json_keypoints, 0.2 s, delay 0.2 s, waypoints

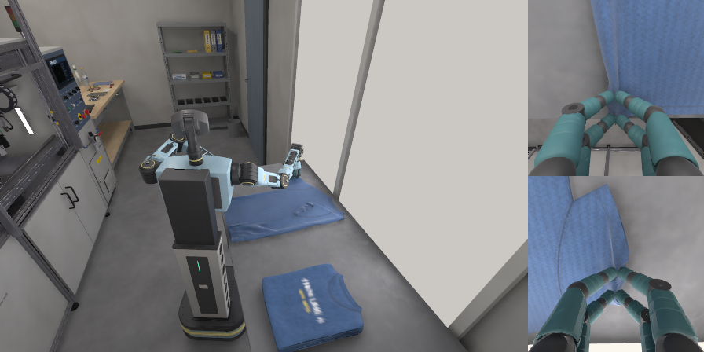R 511 -516 865, 0 0 -100, 95 30 0, 0, tips 18 -6 132, 19 10 132, -19 6 133, -19 -9 132. L 260 -76 856, 0 0 -100, -96 -29 0, 0, tips 19 5 132, 19 -10 132, -19 -8 132, -19 7 132. Base. Camera -897 -342 1810, 83 2 -56, 3 -100 1
{"right": {"points": [510.5, -515.3, 984.8, 501.1, -518.6, 864.7, 520.2, -512.7, 864.8], "thumb": [18.3, -5.6, 132.1], "index": [18.6, 9.6, 131.7], "middle": [-18.6, 6.3, 132.8], "ring": [-18.6, -9.1, 132.4]}, "left": {"points": [259.7, -75.2, 976.2, 250.1, -78.6, 856.3, 269.2, -72.7, 856.2], "thumb": [18.7, 5.4, 131.7], "index": [18.6, -9.6, 132.3], "middle": [-18.6, -8.0, 132.4], "ring": [-18.6, 6.8, 131.5]}, "base": [0.0, 0.0, 0.000]}

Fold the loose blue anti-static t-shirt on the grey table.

{"right": {"points": [506.5, -517.1, 988.6, 497.8, -519.6, 868.5, 516.9, -513.6, 868.7], "thumb": [18.3, 25.4, 110.2], "index": [18.6, -32.3, 98.8], "middle": [-18.6, -35.5, 96.9], "ring": [-18.6, 32.7, 98.5]}, "left": {"points": [259.4, -74.9, 977.5, 249.5, -78.5, 857.5, 268.6, -72.6, 857.4], "thumb": [18.7, -24.3, 110.9], "index": [18.6, 33.8, 97.6], "middle": [-18.6, 34.8, 97.5], "ring": [-18.6, -32.9, 98.7]}, "base": [0.6, 0.2, 0.000]}
